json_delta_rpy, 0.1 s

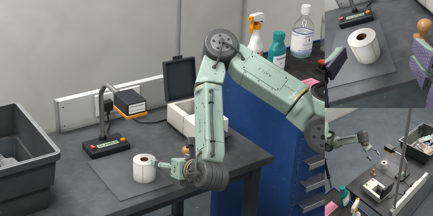R 649 -3 103, 57 -73 -36, -82 -54 -19, 92. Camera 371 1295 932, 20 -87 -44, -97 -23 1

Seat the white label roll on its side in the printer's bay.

{"arm": {"position": {"x": 4.3, "y": 2.5, "z": -7.9}, "rotation": {"roll": -3.3, "pitch": 0.4, "yaw": 3.2}}}
